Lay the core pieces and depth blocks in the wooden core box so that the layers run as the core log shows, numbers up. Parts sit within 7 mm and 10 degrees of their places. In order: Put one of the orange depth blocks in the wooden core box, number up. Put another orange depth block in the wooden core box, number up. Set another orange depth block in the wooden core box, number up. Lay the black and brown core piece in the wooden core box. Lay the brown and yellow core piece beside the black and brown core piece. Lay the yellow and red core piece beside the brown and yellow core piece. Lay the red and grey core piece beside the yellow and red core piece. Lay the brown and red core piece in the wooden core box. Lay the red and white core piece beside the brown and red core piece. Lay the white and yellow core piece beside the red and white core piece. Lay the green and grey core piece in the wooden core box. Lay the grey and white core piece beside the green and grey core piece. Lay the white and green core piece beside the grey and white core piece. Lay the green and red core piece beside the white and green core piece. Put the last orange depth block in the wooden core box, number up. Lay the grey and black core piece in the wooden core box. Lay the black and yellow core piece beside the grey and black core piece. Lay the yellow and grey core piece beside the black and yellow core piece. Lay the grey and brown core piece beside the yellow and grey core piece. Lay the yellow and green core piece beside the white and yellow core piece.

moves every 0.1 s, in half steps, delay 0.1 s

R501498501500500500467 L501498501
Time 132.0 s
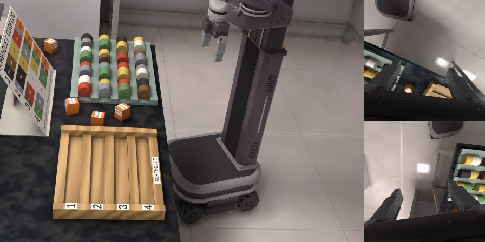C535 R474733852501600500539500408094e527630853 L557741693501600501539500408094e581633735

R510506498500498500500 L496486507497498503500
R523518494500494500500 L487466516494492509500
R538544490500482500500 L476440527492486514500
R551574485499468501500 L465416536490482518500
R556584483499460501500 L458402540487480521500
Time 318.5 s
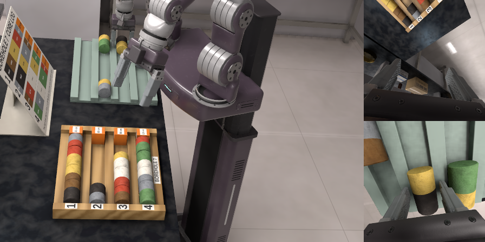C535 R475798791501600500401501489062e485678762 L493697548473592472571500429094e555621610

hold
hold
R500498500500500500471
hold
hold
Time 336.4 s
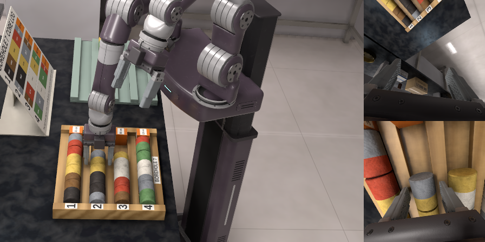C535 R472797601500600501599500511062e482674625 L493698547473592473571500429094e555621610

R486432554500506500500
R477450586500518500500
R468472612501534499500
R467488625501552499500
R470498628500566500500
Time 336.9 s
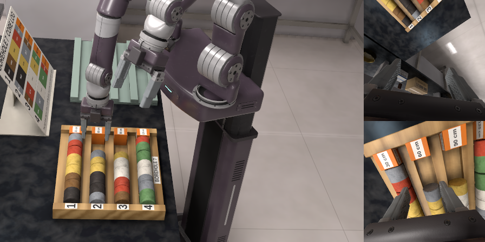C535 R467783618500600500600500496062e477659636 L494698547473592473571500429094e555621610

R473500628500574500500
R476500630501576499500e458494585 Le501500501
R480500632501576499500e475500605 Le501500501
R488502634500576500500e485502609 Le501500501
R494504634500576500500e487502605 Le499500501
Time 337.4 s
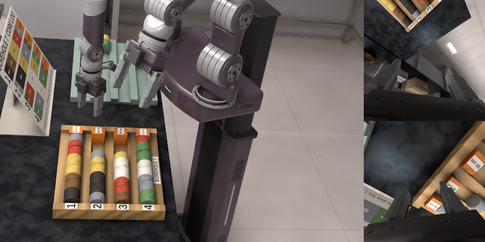C535 R458783652501600500576499435062e467656659 L493698547473592473571500429094e555621610

R498504633501576501500
R504504633503576500500
R510504630503578500500
R518502630504578501500
R524502630504576501500
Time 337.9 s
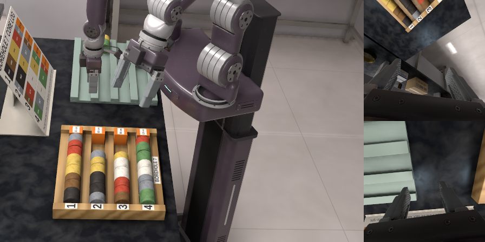C535 R457783688501600498513498401062e469656690 L493697548473592473571500429094e555621610

R532504627504576499500
R538504624504578499500
R546504621504576499500
R555502618504576499500
R562502614504578499500
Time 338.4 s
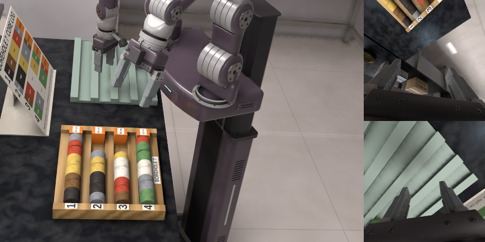C535 R465783722500600498445499417062e474656717 L493697548473592473571500429094e555621610

R569502610504576499500
R576502605503572497500
R579504600503568497500
R579508588503552497500
R577508578503536497500
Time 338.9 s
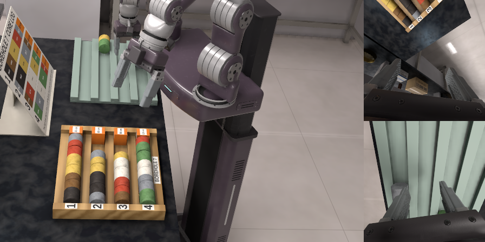C535 R482783752500600499404499471062e487656744 L493697548473592473571500429094e555621610

R564512560501522499500
R546518539
R526514520503502497500
R510506504
hold
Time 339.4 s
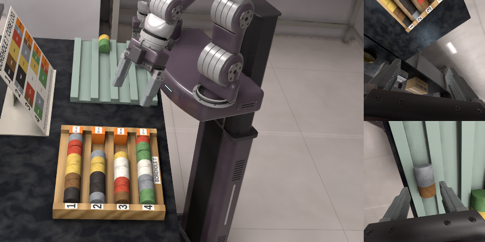C535 R497786767500600499401500489062e498659759 L494697548473592473571500429094e555621610

hold
hold
hold
hold
R499498496
hold
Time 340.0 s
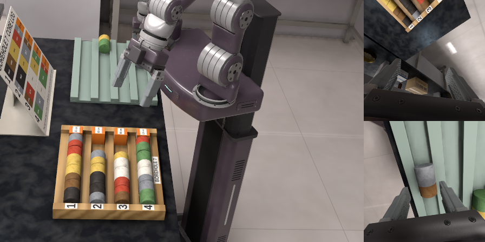C535 R497786767501600500401501489062e498659759 L494697548473592472571500429094e555621610

hold
hold
R497516497e500518494 Le501500499
R493536496500500503500
R494546494
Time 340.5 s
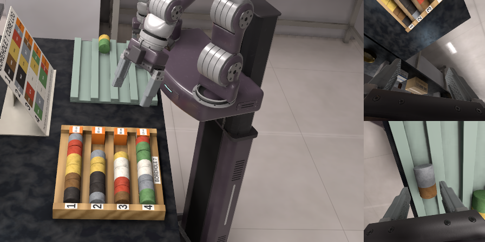C535 R496788767501600499401501489062e498661759 L494697548473592472571500430094e555621610

R500548494
R500534497
R500514500
R500502500
hold
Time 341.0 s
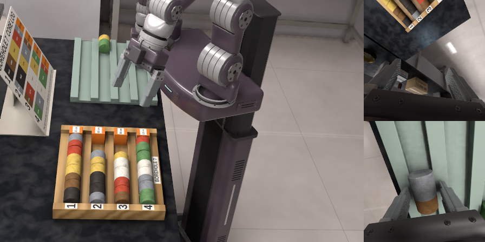C535 R496798766500600499401500489062e498671758 L494697548473592472571500429094e555621610

hold
R501498499501500499472
hold
R500500497
hold
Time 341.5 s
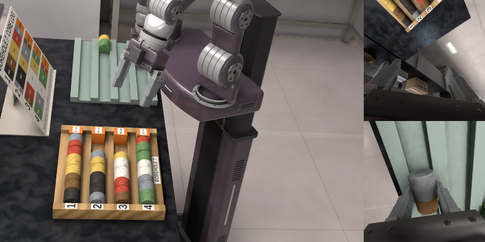C535 R496798766500600500401500489047e498671758 L494697548473592472571500429094e555621610

hold
hold
R500480497
R499458496
R496446496500498500500
R491444494499496501500
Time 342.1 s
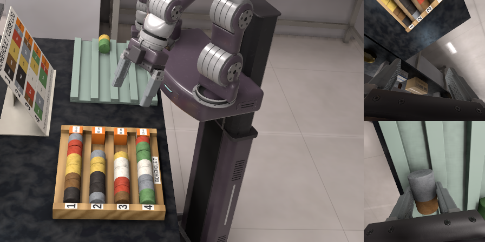C535 R496794766500600500401500489047e497667757 L493697548473592472571500429094e555621610

R490446493499494501500
R479450485500490500500
R442456465500476500500
R410466446500464500500
R396480434500458500500
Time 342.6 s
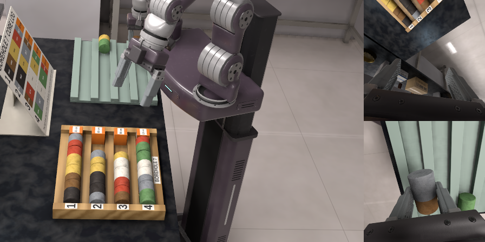C535 R489780762500600500402500478047e492653753 L494697548473592472571500430094e555621610

R393490429499456501500
R395492425499454501500
R403492425499456501500
R419494431497464503500
R430494437497468503500
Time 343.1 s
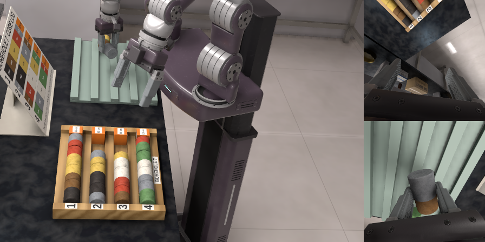C535 R461778742501600500419501441047e467651736 L493697548473592472571500430094e555621610

R434492433499468501500
R431492416499466501500
R428494399500466500500
R434494390500474500500
R445490385500486500500
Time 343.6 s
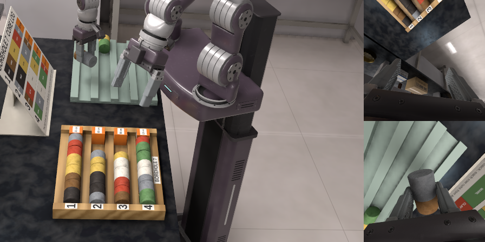C535 R444778720499600500442500419047e453652717 L493697548473592472571500430094e555621610

R458490380499500499500
R472490377499510499500
R489490374500520500500
R503492374500526500500
R517492374500526500500
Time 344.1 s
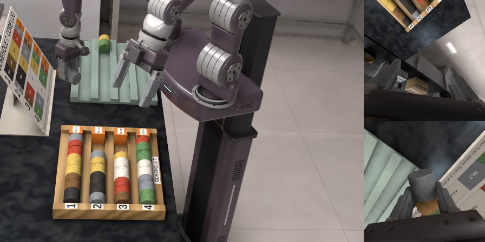C535 R435778688500600500440499420047e448652689 L493697548473592472571499430094e555621610

R530494375499528501500
R543496379497530500500
R553496384499532499500
R557494385499538499500
R564494389499546499500
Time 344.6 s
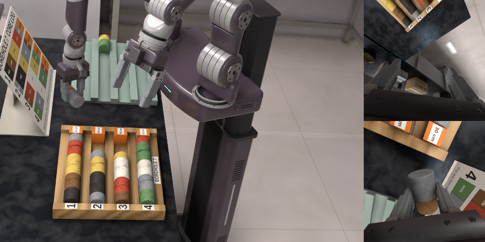C535 R445778655500600500420500440047e457652662 L493697548473592472571500430094e555621610

R568494396499558499500
R570498400497562500500
R574504405497550500500
R570512417499532499500
R552520444
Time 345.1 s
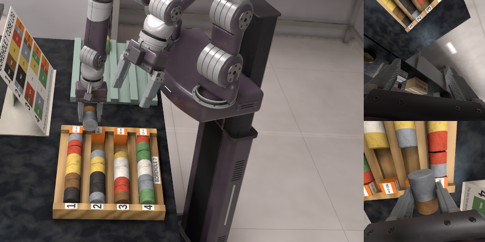C535 R463778627499600500401499484047e474653641 L493698547473592472571500430094e555621610

R527518470497500500500
R510510490
R503500500500500500500
hold
hold
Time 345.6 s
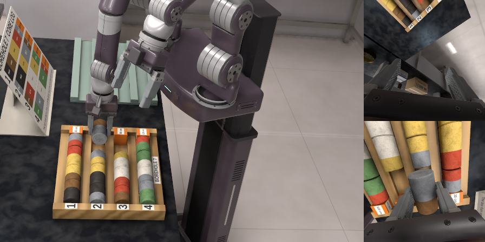C535 R471782619499600500401499489047e479657634 L493698547473592473571500429094e555621610

R501498501
hold
hold
R500498506
R501498507
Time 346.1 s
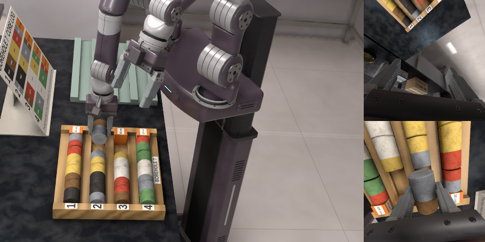C535 R471782618499600500401499489047e479657634 L493698547473592473571500429094e555621610

hold
hold
R500510503501500499500
R497524503
R497540503501502499500
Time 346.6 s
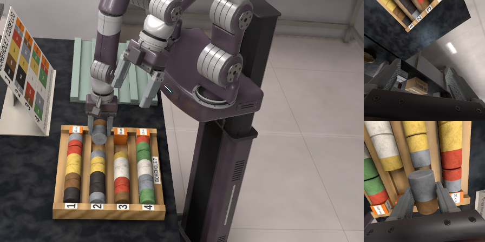C535 R471783619500600501401500489047e479658634 L493698547473592473571500429094e555621610

R500552503
R500550503
R501540501
R503526503
R503512503
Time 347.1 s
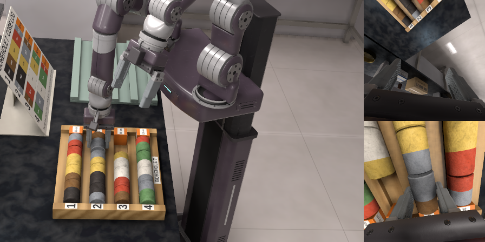C535 R470797619501600502401501490047e475670628 L493698547473592473571500429094e555621610

hold
hold
hold
R500500503500500500514
hold
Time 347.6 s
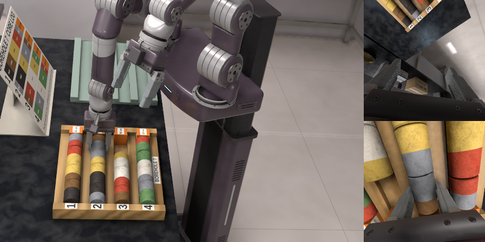C535 R470798619501600501401501490047e475672628 L493698547473592473571500429094e555621610

hold
R501498501
R501486501
R501466501
R499446518
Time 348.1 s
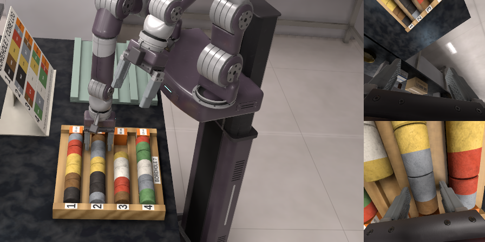C535 R470797619501600501401501490061e475671628 L493698547473592473571500429094e555621610

R498432548
R496442581
R493466610
R491484629
R490494633e444494577 Le499500501
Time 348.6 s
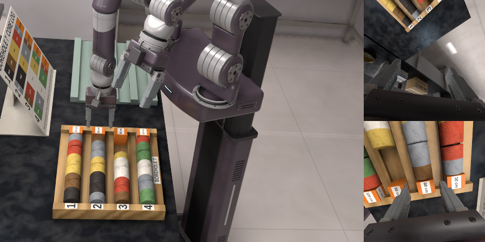C535 R469784635501600501401501490061e472656640 L494698547473592473571500429094e555621610

R490500636e443502592 Le501500499
R493500639501500501500e446506609 Le499500501
R494498637e445506622
R493500636e457504638 Le499500501
R491500634e473504650
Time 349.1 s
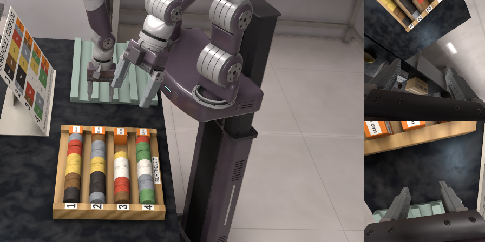C535 R466783671501600499401501490061e456656667 L493698547473592473571500429094e555621610

R494500634
R494500634
R493498633504498501500
R493498633
R494500632
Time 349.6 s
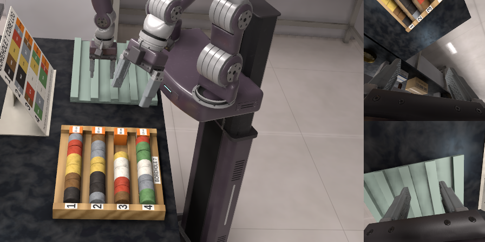C535 R463783707500600498401500489061e454656711 L493697548473592473571500429094e555621610

R494500632
R491498632
R490498630
R490498630
R491498632
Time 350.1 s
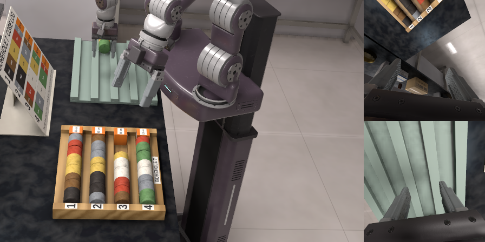C535 R460783743500600500401500488061e467656736 L493697548473592473571500429094e555621610

R494498634
R494500632
R494504629
R494508609
R496514575
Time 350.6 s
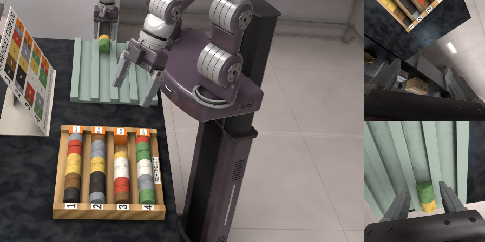C535 R457783779500600499401500489061e475664751 L493697548473592473571500429094e555621610

R498512540
R500506514
hold
hold
R500498500
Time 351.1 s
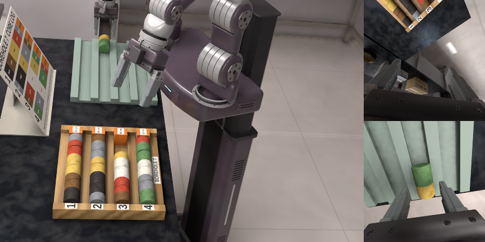C535 R456786789500600500401500489061e476670756 L493697548473592473571500429094e555621610

R500500503
R500504508
R500506511
R502508513
R502516510
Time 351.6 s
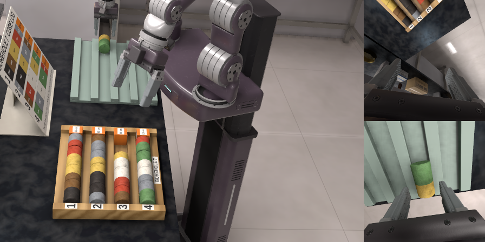C535 R456787791500600500401500489061e476672757 L493697548473592472571500429094e555621610

R501530504
R500538500
R501540499
R501530499
R501516499
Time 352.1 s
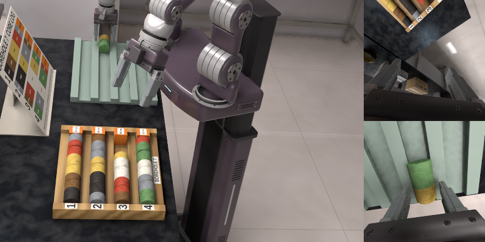C535 R456796793500600500401500489061e475680759 L493697548473592473571500429094e555621610

R501508496
hold
hold
hold
R500498500500500500472
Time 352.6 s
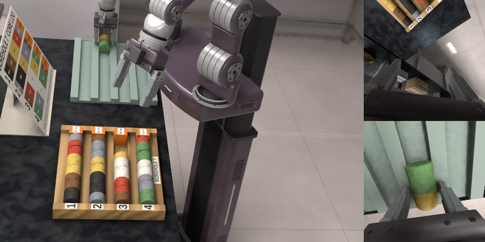C535 R456799793500600500401500489061e474682760 L493697548473592472571500429094e555621610

hold
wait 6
R501496496
hold
hold
hold
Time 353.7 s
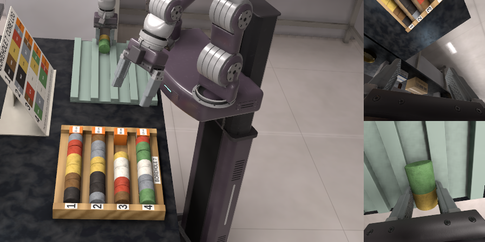C535 R456799792500600500401500489047e474682760 L493697548473592472571500429094e555621610

R500478497
R500454497
R501426490
R504408476499498499500
R508422441499490499500
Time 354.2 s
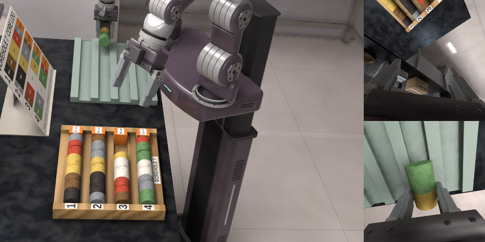C535 R456787791500600500401500489047e475674757 L493697548473592472571500430094e555621610

R512450405500482500500
R509474385509466503500
R503488380516450507500
R497496377514438508500
R495498374510430504500
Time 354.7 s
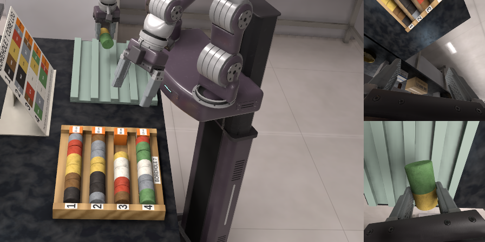C535 R458778764495599509409499458047e475655743 L493697548473592472571500430094e555621610

R493498373506428500500
R492498369504428496500
R492498369503426497500e456494434
R490500370501426499500e454498430
R490500370500426497500e457500418
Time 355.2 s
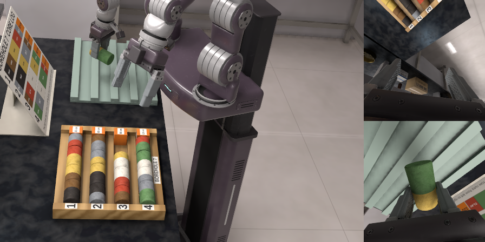C535 R456777730489599509456503410047e467651725 L493697548473592472571500430094e555621610

R493498370499426499500e464502406
R496498370499426499500e472500400
R499498370497426500500e481502391
R504498370497426500500e490502387
R509498371499426499500
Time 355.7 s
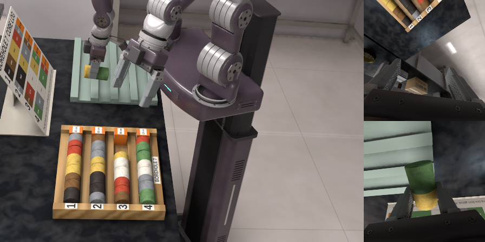C535 R455778695487599502524505403047e457651698 L493697548473592472571499430094e555620610

R516498373499426499500
R521498373497426500500
R530498375497426500500
R538498378499426499500
R547498381500426500500
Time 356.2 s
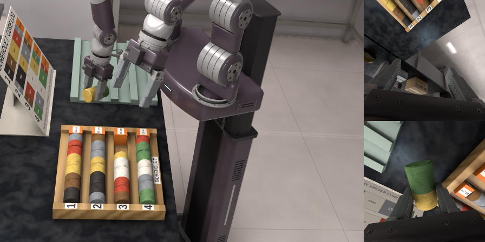C535 R461778661489599494581506441047e464651666 L493697547473592472571500430094e555620610

R556496384500426500500
R564496389500430497500
R571500396504438496500
R578506406511452491500
R580510419517468489500
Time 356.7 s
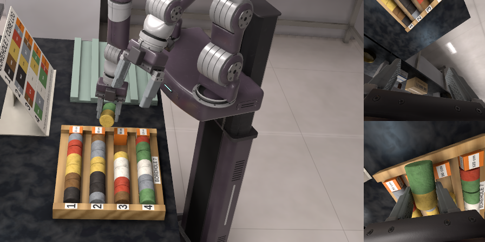C535 R478778631495600493600505500047e482651645 L493698547473592472571500430094e555620610

R560516444514484491500
R538520467
R517514486500498497500
hold
hold
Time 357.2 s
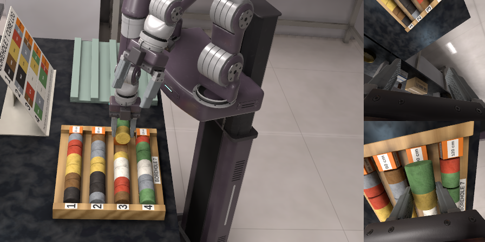C535 R489783620501600501599499511047e493656634 L494698547473592473571500430094e555620610

hold
hold
hold
hold
R501498504
hold
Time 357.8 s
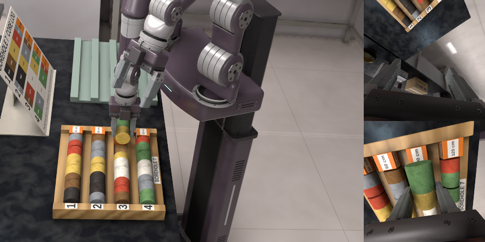C535 R489783620501600501599499511047e493657634 L494698547473592473571500429094e555620610

hold
hold
R499510501499500501500
R497526503
R497540503500500503500
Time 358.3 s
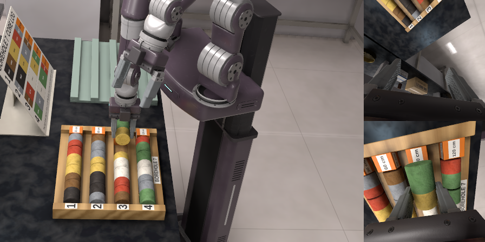C535 R489785620501600500599499511047e492658633 L494698547473592473571500429094e555620610

R499550504e497550486 Le500502500
R500554506499500501500e500556494 Le500504500
R500550508e500550500 Le500506500
R500534508e500534497
R500526508e500528494
